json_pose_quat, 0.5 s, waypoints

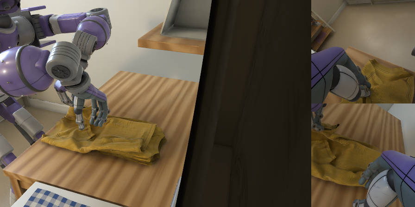R 635 -205 173, -3 -19 -98, 14 97 -20, 30, tips 15 24 124, 21 69 126, 4 69 125, -12 70 122. L 461 -66 132, 8 17 -98, 41 89 19, 0, tips 15 -40 125, 21 -51 126, 4 -46 125, -12 -47 122. Base. Camera 1044 -708 592, -32 81 -49, 92 38 3
{"right": {"position": [0.635, -0.205, 0.173], "rotation": [0.009, -0.071, -0.993, 0.098], "gripper": 0.030, "thumb": [0.015, 0.024, 0.124], "index": [0.021, 0.069, 0.126], "middle": [0.004, 0.069, 0.125], "ring": [-0.012, 0.070, 0.122]}, "left": {"position": [0.461, -0.066, 0.132], "rotation": [0.020, 0.215, 0.972, 0.092], "gripper": 0.000, "thumb": [0.015, -0.040, 0.125], "index": [0.021, -0.051, 0.126], "middle": [0.004, -0.046, 0.125], "ring": [-0.012, -0.047, 0.122]}, "base": [0.000, 0.000, 0.000]}

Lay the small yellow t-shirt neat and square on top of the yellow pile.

{"right": {"position": [0.640, -0.204, 0.173], "rotation": [0.007, -0.066, -0.993, 0.098]}, "left": {"position": [0.468, -0.122, 0.082], "rotation": [0.058, 0.315, 0.932, 0.172], "gripper": 0.001, "thumb": [0.020, -0.079, 0.104], "index": [0.018, -0.026, 0.114], "middle": [0.005, -0.036, 0.119]}}
